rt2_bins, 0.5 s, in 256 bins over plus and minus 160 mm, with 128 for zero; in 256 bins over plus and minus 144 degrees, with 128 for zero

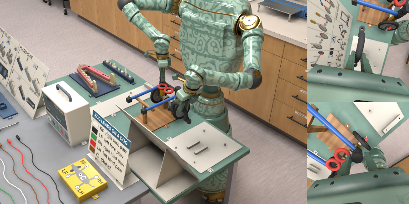R 313 -103 191, 0 0 -100, -64 -77 0, 40. L 526 231 259, -4 -32 -95, -99 12 0, 17. Base. Camera 1557 1097 1202, -58 -59 -56, -71 71 -2

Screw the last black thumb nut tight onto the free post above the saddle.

0 128 128 127 128 128 154 161 128 128 128 128 128 128 255 128 128 128
